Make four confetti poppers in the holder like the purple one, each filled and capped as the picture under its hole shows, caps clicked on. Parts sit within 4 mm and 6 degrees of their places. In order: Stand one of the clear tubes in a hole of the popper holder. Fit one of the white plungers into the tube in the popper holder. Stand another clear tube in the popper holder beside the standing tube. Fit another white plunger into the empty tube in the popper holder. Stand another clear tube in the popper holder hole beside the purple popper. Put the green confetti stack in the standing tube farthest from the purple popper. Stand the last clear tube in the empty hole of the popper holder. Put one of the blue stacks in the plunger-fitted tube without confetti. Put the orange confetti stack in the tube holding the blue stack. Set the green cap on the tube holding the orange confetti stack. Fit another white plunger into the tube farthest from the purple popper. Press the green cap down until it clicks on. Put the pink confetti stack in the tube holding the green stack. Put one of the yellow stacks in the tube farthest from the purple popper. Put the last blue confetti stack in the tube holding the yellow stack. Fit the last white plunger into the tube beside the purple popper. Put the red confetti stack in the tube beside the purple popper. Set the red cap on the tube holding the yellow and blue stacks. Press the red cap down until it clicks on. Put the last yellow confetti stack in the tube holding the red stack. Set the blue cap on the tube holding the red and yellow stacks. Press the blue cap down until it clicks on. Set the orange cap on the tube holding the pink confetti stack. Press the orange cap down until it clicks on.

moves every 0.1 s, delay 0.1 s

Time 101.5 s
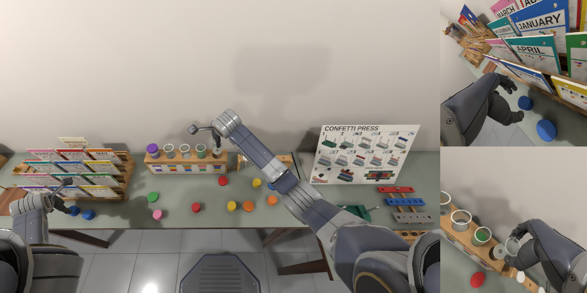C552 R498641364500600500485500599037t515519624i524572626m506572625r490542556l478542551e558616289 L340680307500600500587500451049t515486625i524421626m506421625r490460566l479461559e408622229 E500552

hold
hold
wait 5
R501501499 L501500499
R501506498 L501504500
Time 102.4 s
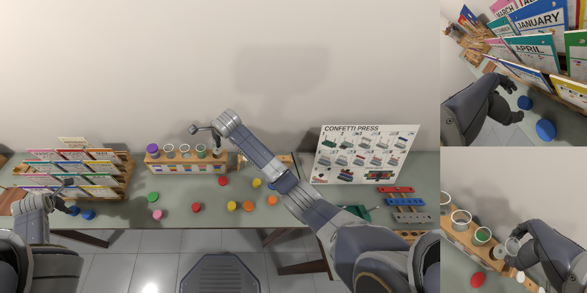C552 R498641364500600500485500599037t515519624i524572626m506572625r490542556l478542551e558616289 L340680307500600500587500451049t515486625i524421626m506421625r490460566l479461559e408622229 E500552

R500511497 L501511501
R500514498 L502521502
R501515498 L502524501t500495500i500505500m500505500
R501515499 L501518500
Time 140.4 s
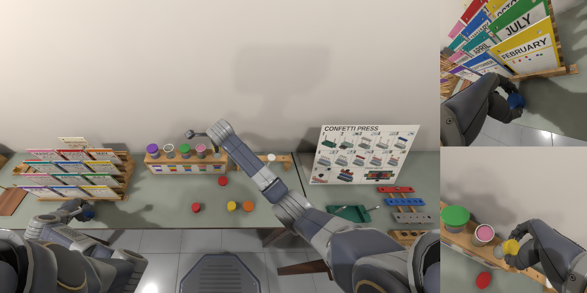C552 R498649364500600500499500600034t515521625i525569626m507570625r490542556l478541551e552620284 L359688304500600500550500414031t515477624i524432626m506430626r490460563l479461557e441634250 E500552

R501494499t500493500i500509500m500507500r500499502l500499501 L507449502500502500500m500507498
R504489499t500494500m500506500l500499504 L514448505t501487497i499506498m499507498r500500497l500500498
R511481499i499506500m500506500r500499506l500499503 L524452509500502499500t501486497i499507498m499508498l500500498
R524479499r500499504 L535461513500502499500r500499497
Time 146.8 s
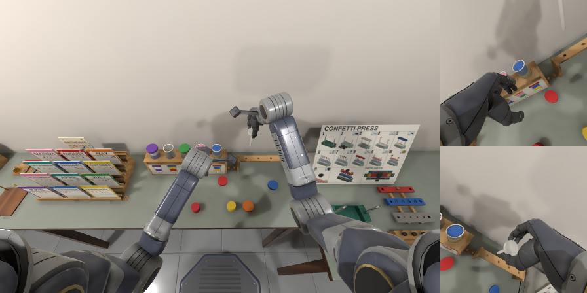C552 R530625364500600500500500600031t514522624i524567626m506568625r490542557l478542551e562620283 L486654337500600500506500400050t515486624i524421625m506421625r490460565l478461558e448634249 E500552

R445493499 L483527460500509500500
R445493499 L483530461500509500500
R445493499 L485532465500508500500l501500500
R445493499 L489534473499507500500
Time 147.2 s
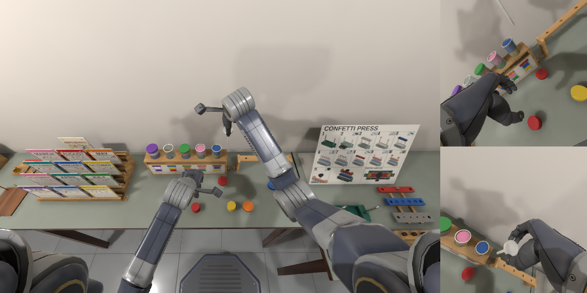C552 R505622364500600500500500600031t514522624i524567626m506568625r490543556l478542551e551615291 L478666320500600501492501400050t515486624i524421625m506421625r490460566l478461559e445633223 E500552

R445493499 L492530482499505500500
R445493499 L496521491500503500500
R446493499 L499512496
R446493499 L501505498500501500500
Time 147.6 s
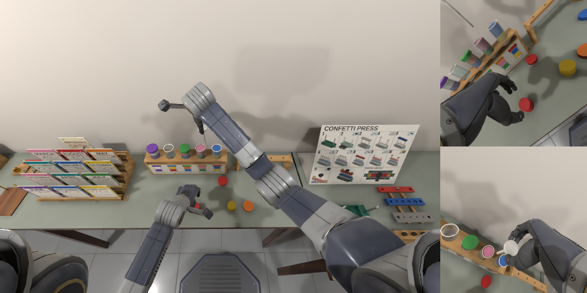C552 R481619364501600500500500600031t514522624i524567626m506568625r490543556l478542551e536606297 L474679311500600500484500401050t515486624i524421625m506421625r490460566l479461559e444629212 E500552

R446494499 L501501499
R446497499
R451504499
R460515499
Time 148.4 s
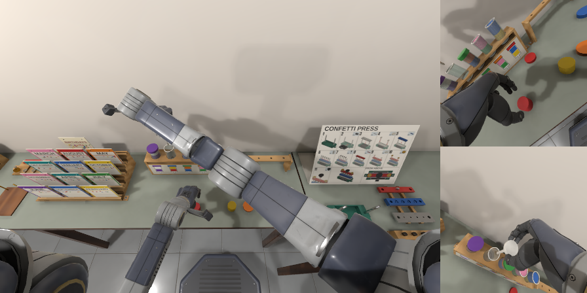C552 R444624364501600500500500600031t514522624i524567626m506568625r490543556l478542551e509586294 L474680311500600500483500401050t515486624i524421625m506421625r490460566l479461559e445629212 E500552

hold
hold
hold
hold
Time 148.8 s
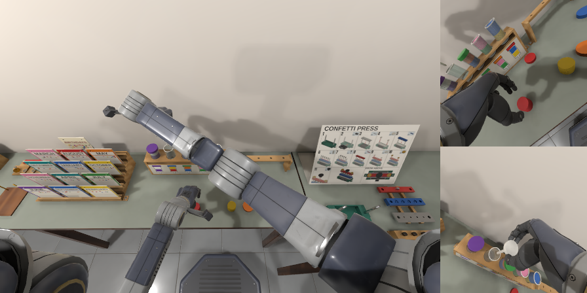C552 R443625364500600500499500600031t514522624i524567626m506568625r490543556l478542551e509586294 L474680311500600500483500401050t515486624i524421625m506421625r490460566l479461559e444629211 E500552

hold
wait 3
R501500499 L501501499
R501504499 L501504499
R502511499500500501500 L502511498
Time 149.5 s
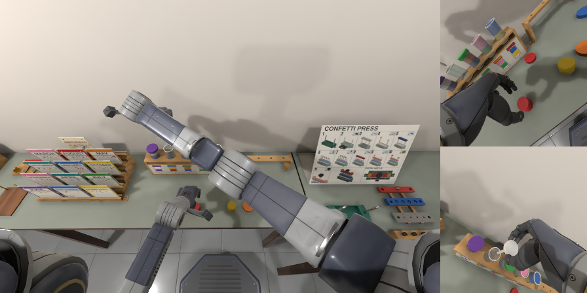C552 R444625364500600500499500600031t514522624i524567626m506568625r490543556l478542551e509587294 L474680311500600500483500401050t515486624i524421625m506421625r490460566l479461559e444629211 E500552

R502524499500500502500 L502522498
R502534499499500502500 L502526499t500495500i500505500m500505500
R502538499499500502500 L502519500
R501535499 L501509499t500495500i500505500m500505500
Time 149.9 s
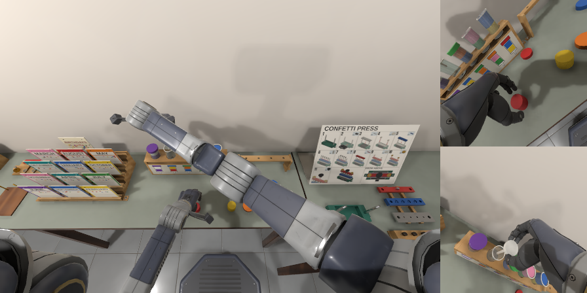C552 R444635364498600499499501600031t514522624i524567626m506568625r490543556l478542551e510590293 L475689311500600500483500401049t515485624i524422625m506422625r490460566l479461559e444629212 E500552

R501527498 L501503499t500496500i500505500m500505500
R501518498 Lt500496500i500505500m500505500
R501511499 L501499499t500496500i500505500m500505500
R501506499 Lt500495500i500505500m500505500
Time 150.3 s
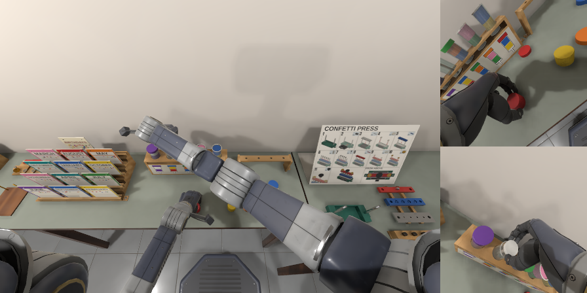C552 R444648364497600499499501600031t514522624i524567626m506568625r490543556l478542551e510593291 L475692311500600500483500401036t515480625i524429625m506429626r490460566l479461559e445629212 E500552

Lt500501500i500505500m501500500
Lt500498499i500501500m500502499
Lt500493498i499502499m500504498
Lt501486498i499504499m500506498r500500497l500500498
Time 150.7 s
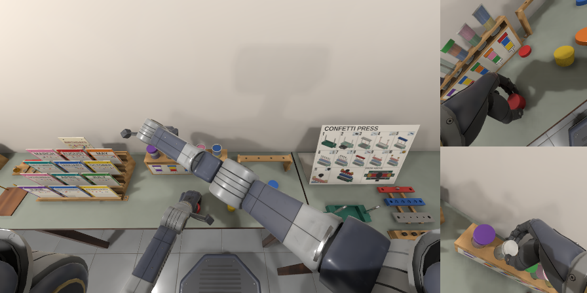C552 R443650364497600499499501600031t514522624i524567626m506568625r490543556l478542551e509592291 L475691311500600500483500401034t515480625i524433626m506430626r490460566l479461559e445629212 E500552

Rt501509499i499495499m500497499 Lt501483497i499507499m500508498l501500497
Rt500502500i500499500m500499500 Lr500500497
R502498499t500499500i500501500m500501500 Li499507498r500500497l501499497
Rt500498500i500503500m500503500
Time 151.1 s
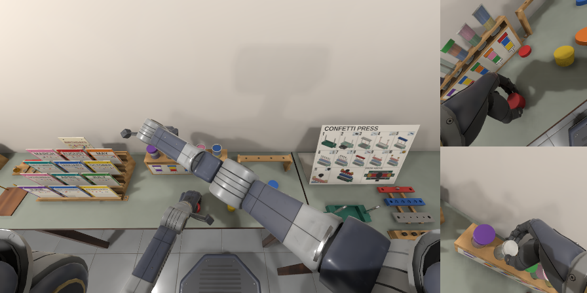C552 R444650364497600499499501600032t514521624i524567626m506569625r490543556l478542551e509592291 L475691311500600500483500401031t515477624i524432626m506431626r490460563l479461557e445629212 E500552

R501497499t500497500i500504500m500504500 Lr500500497l500500498
R501494498t500494500i500508500m500506500r500499501l500499501 Lr500499497l500500498
R503488497i500508500m500506500r500498503l500498504
R510480494500499500500t501490500i499513499m500511500r500497504l500499503 Lr500499497l500499498
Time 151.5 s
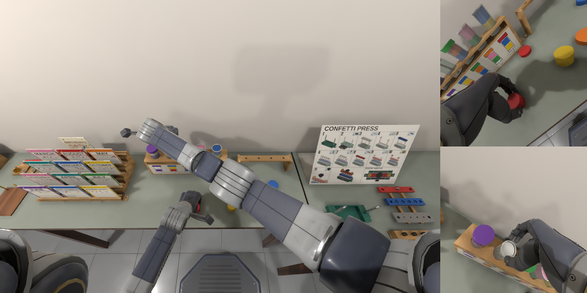C552 R444648364497600499499501600041t514517624i525572626m506573625r490543556l478542551e510593291 L475691311500600500483500401031t515478624i524432625m506431626r490459560l479460554e445629212 E500552

R520477488500498500500t501494500m500509500r500499506l501499505
R533483481500497499500r500499504l501499504
R542491476500497499500i500502500l501499504 Lr500499499l500499499
R545498473500497499500r500500502
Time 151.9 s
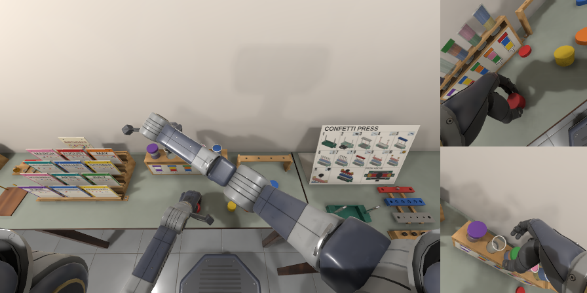C552 R452640359498600499497501600060t515509624i524585625m506584625r490540562l479540557e520603291 L475691311500600500483500401031t515478624i524432625m506431626r490459557l479459552e445629212 E500552

R546502472500496499500r500500502l500500502 L500498499
R546504473500496499500r500500502 L500495499
R545505473500496499500r500500502 L500488500
R545505473500496499500 L499476502
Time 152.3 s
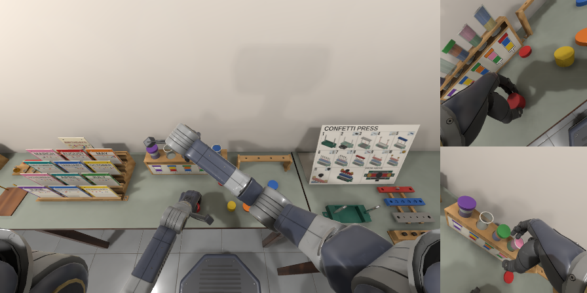C552 R471640348498600500491500600061t515509624i524585625m506584625r490540565l478539559e537619283 L474690311500600500483500401031t515478624i524432625m506431626r490458557l478459551e444629212 E500552

R546505473500496499500 L496464506
R546506473500496499500 L492457513
R545507473500497499500 L489456520
R544509474499497499500 L485459526
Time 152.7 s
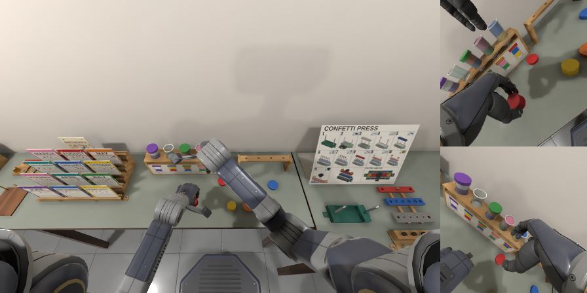C552 R491643337499600501485499599061t515509624i524585625m506584625r490540566l478539560e550629268 L472676315500600500483500401031t515478624i524432625m506431626r490458557l478459551e445630214 E500552

R541514476499497499500 L482462531
R535520479500497499500 L481465533
R526523484 L480467534
R514519491500499499500 L479468535
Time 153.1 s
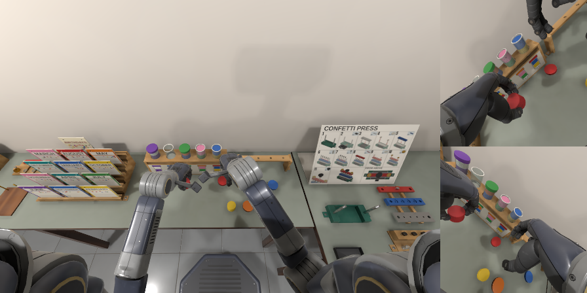C552 R509649326499600500481500598061t515509624i524585625m506584625r490540566l478539560e556634245 L465659328500600500483500401031t515478624i524432625m506431626r490458557l478459551e447634230 E500552

R504513496500499500500 L479467535
R501507499 L480468535
L479469536
L478472537
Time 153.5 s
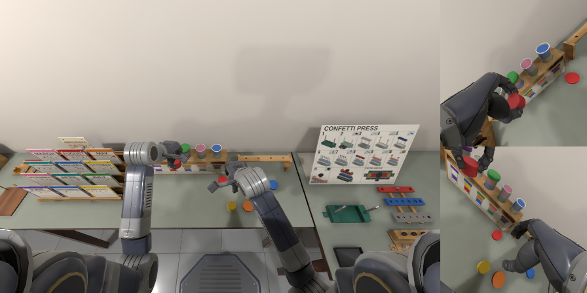C552 R513655324499600500480500598061t515509624i524585625m506584625r490540566l478539560e556635237 L456645344500600500483500401031t515478624i524432625m506431626r490458557l478459551e448634253 E500552

L478480535
L480494531
L484505524
L491509513
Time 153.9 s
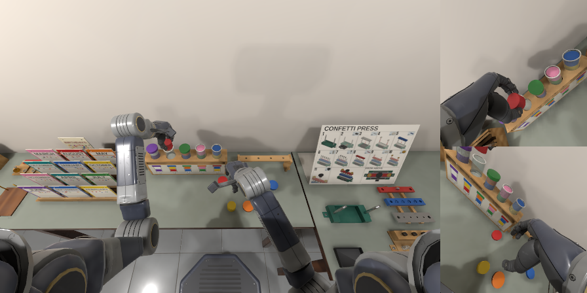C552 R513655324500600500480500598061t515509624i524585625m506584625r490540566l478539560e556634236 L446637359500600499483499401031t515478624i524432625m506431626r490458557l478459551e446628271 E500552

L496507505
L499504501
hold
hold
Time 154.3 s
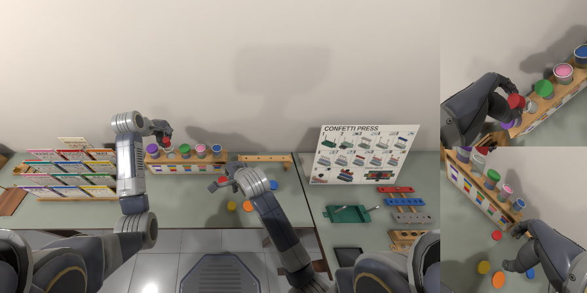C552 R513655324500600500480500598061t515509624i524585625m506584625r490540566l478539560e556634236 L444640364500600500483500401031t515478624i524432625m506431626r490458557l478459551e445627272 E500552

hold
L501501498
L502505498
L502508498
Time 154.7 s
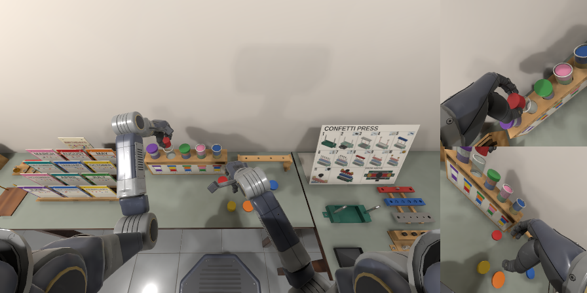C552 R512655324500600500480500598061t515509624i524585625m506584625r490540566l478539560e556634236 L444641364500600500483500401031t515478624i524432625m506431626r490458557l478459551e445628272 E500552

L502510499
L501512499
L501513499
L500512499
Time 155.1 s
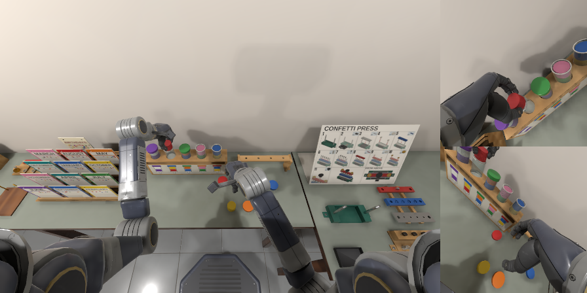C552 R512655324500600500480500598061t515509624i524585625m506584625r490540566l478539560e556634236 L444646364500600500483500401031t515478624i524432625m506431626r490458557l478459551e446629270 E500552

L500507499
hold
hold
R500498499 Lt501491498i500504499m500505498
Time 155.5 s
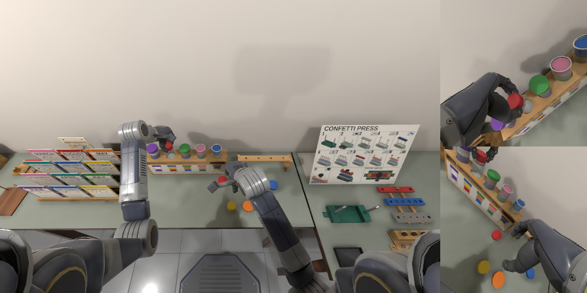C552 R512655324500600500480500598061t515509624i524585625m506584625r490540566l478539560e556635237 L444649364500600500483500401031t515478624i524432625m506431626r490458557l478459551e446629268 E500552

R500495499500501500500 Lt500498500i500501500m500501500
R500488499500504500500 L500499499t500501500i500499500m500499500
R500477499500510500500 Lt500502500i500497500m500497500
R500469500500514500500 L500497499t500503500i500496500m500496500
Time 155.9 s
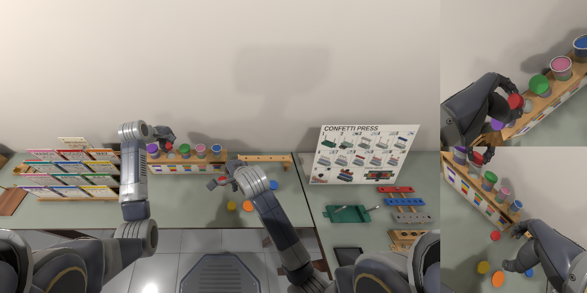C552 R512651324500600500484500599061t515509624i524585625m506584625r490540566l478539560e556635238 L444649364500600500483500401034t515480625i524431625m506430626r490458557l478459551e446629268 E500552

R499465502500516500500 L500493499t500506500i500493500m500493500r500501501l500501501
R498472505500517500500 L501490495500499500500i500493500r500500503l500501504
R496489510500517500500 L502487484500498500500i500493500m500494500r500501503l500501503
R495507513499516499500 L503489470500497500500r500503504l501502503
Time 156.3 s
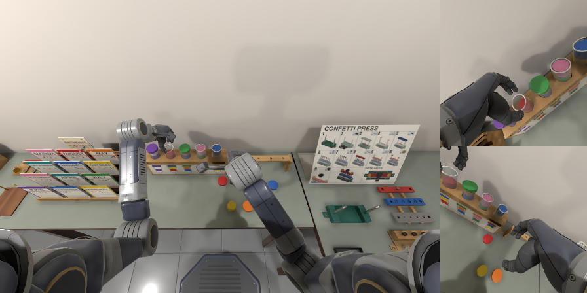C552 R512639326499600501510499600061t515509624i524585625m506584625r490540566l478539560e555634252 L444646362500600500484500401046t515485625i524424625m506423626r490458559l478460554e446629268 E500552

R495519512500517499500 L503499456500496500500r500501505l501501504
R495526510500518500500 L504508448500496500500r500500505
R496528509500518501500 L504513445500495500500l500499503
R497528510501518500500 L504515446500495500500r500500502l500500502
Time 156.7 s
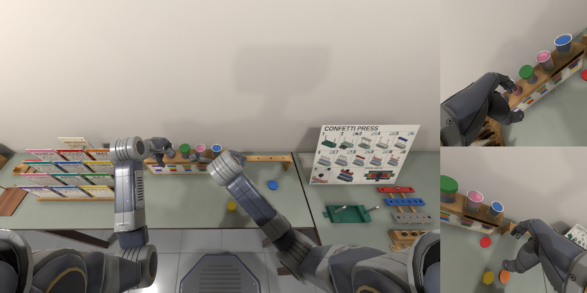C552 R509648331500600500535500593061t515509624i524585625m506584625r490540566l478539560e552632259 L446647343500600500490500400050t515486625i524421625m506420626r490460564l479461558e448633253 E500552

R496528511501518500500 L505518447500495500500
R495528512500517500500 L504522451499495500500
R496528511500517500500 L504527457499496500500
R496529511500518501500 L503528467500497500500
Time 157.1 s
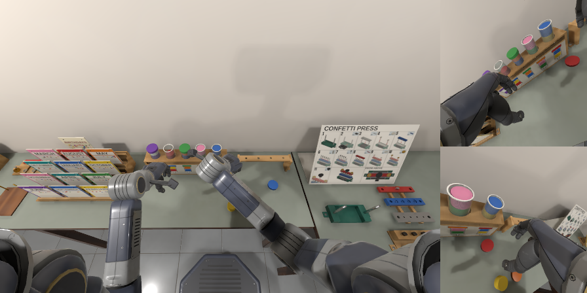C552 R507661337500600500559500581061t515509624i524585625m506584625r490540566l478539560e549631264 L447656321500600500498500400050t515486625i524421625m506420626r490460566l479461559e449633226 E500552

R496530512500518501500 L502523481500498500500m500501500
R495531512500518500500 L501516492
R495532512501517500500 L500508498
R497529510501514500500 L500502500
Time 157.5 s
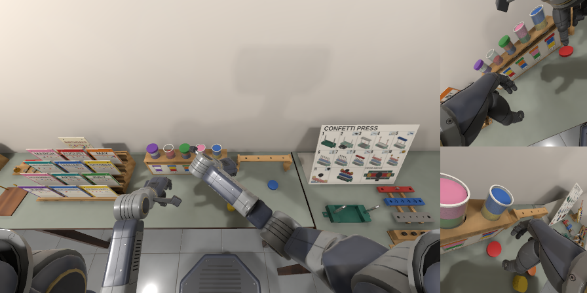C552 R505674343500600500579500561061t515509624i524585625m506584625r490540566l478539560e542627271 L448665313500600500501500400050t515486625i524421625m506421626r490460566l479461559e450629212 E500552

R499521504500509500500
R500512500500505500500
R501505499 L501499498
hold
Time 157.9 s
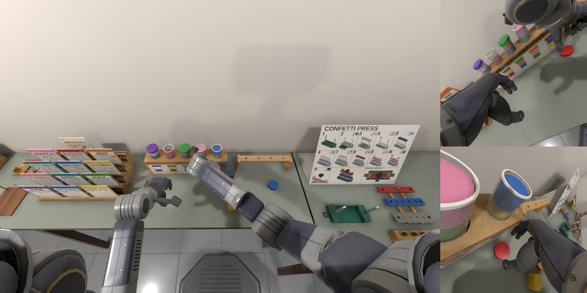C552 R505683345500600500586500551061t515509624i524585625m506584625r490540566l478539560e537624275 L448665313500600500501500400050t515486625i524421625m506421626r490460566l479461559e450629211 E500552

hold
hold
R500503500
R500507500
R501516500
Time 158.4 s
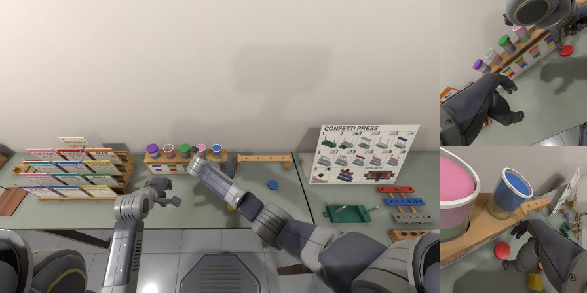C552 R504684345500600500586500551061t515509624i524585625m506584625r490540566l478539560e536624276 L448665313500600500501500400050t515486625i524421625m506421626r490460566l479461559e450629211 E500552

R501526500t500503500i500497500m500498500
R501523499t500505500i500495500m500495500
R500514499t500505500i500495500
R500506499t500504500i500495500m500495500
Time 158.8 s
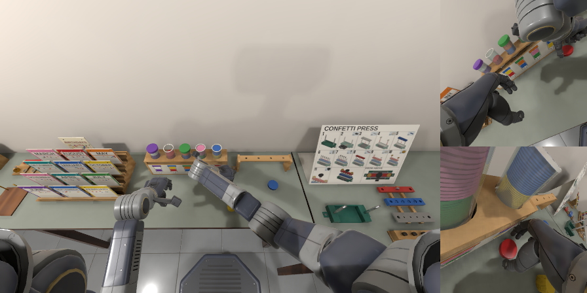C552 R505693345501600500586500551056t515511624i524582625m506582625r490540566l478539560e535622276 L448665313500600500501500400050t515486625i524421625m506421626r490460566l479461559e450629211 E500552

Rt500504500i500495500m500496500
Rt500504500i500495500m500496500
Rt500504500i500495500m500496500
Rt500499500i500499500m500496500
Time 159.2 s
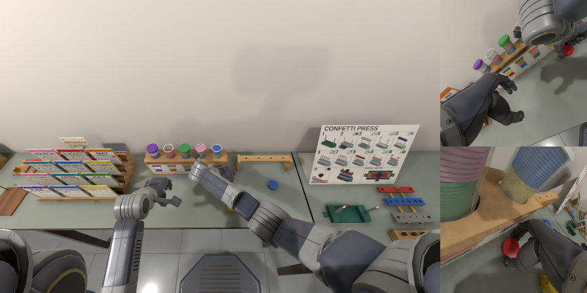C552 R504694345500600500586500551046t515515624i524576625m506577625r490540566l478539560e534622277 L448665313500600500501500400050t515486625i524421625m506421626r490460566l479461559e450629211 E500552

Rt500501500m501500500
Rt500507499i500497499m500498499r500500499l501500499
R500496499t501514498i499494499m500496499r500500497l501500497
R501492499t501516498i499493499m500494499
R501481500t501514498r500500497
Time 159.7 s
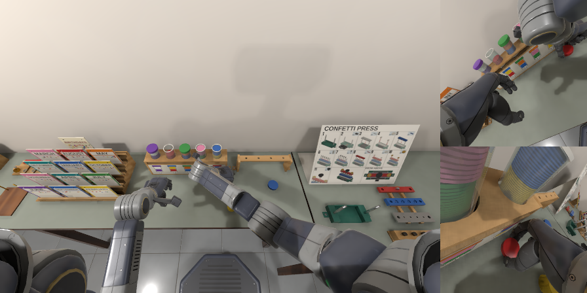C552 R504694345500600500586500551044t515517624i524575625m506575625r490540565l479539558e534622276 L448665313500600500501500400050t515486625i524421625m506421626r490460566l479461559e450629211 E500552

R501467499t501515498i499492499m500493499r500500497l500500498
R500456499m500493498l501500498
R501450499r500500497l501501498
R501450500500494500500r500500497l500501498
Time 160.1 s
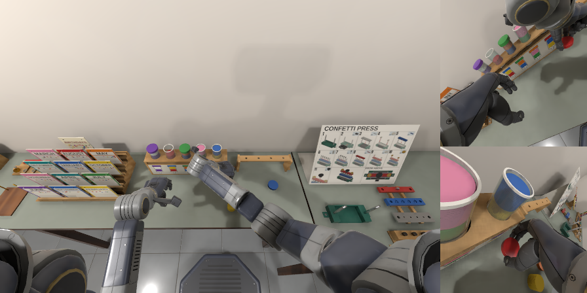C552 R504681345500600500586500551042t515518624i524575625m506575625r490540561l479539555e537624275 L448665313500600500501500400050t515486625i524421625m506421626r490460566l479461559e450629211 E500552

R500453501500486500500
R499457502500482500500r500501498l500500498
R499461504500482500500
R498464507500482500500r500501498l500501498
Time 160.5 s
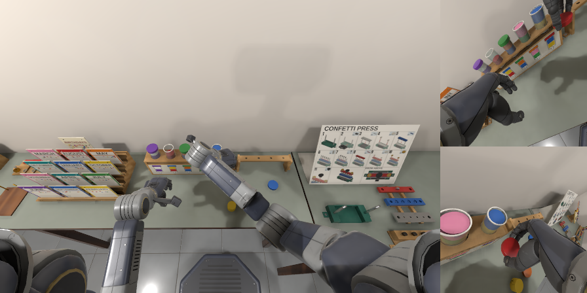C552 R504660346500600500576500565042t515517624i524575625m506575625r490540558l479540553e540625275 L448665313500600500501500400050t515486625i524421625m506421626r490460566l479461559e450629211 E500552

R496466510500482500500
R495469514500482500500
R494472518500482500500r499502499l500501499
R493475522500482500500
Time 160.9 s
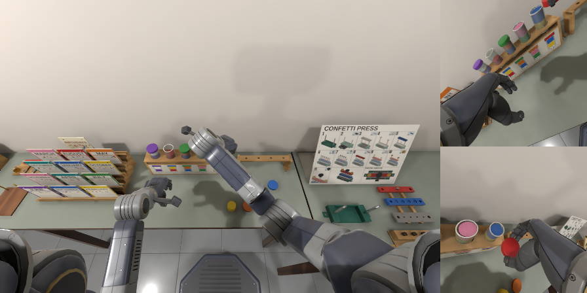C552 R502645351500600500555500583042t515517624i524575625m506575625r491541556l478541551e542623279 L448665314500600500501500400050t515486625i524421625m506421626r490460566l479461559e450629211 E500552

R491479525500483500500
R492492523500486500500
R494507517501488500500
R497512509501492501500
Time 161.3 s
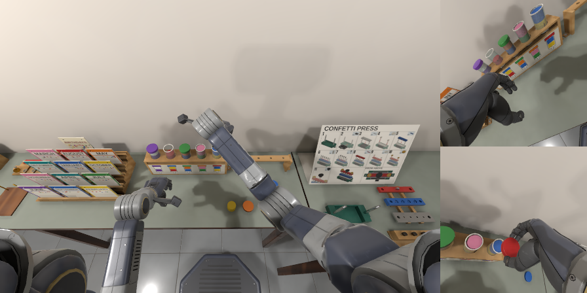C552 R499637361500600499533500595042t515517624i524575625m506575625r490543556l478542551e542618286 L448665313500600500501500400050t515486625i524421625m506421626r490460566l479461559e450629211 E500552

R499510502500496501500
R500505500500498500500
hold
hold
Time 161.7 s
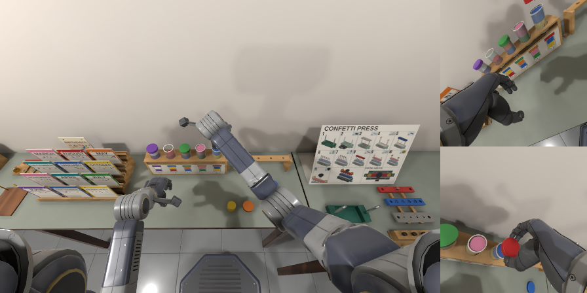C552 R498641364500600500524500597042t515517624i524575625m506575625r490543556l478542551e543618285 L448665313500600500501500400050t515486625i524421625m506421626r490460566l479461559e450629211 E500552

hold
hold
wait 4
R500503498
R500508498
